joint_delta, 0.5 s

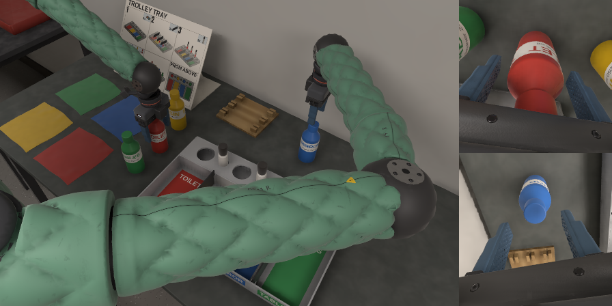R joints 82 41 -91 81 84 -82 -55, 909 -283 197, 0 -1 -100, -100 -9 0, 60. L joints 94 38 -124 116 78 -60 -4, 638 130 87, 0 -1 -100, 100 9 0, 80. Torso joints 795. Base. Camera 121 -577 922, 52 41 -75, 62 -79 0

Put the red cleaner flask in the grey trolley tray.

L500498499500497498503435 B500500500
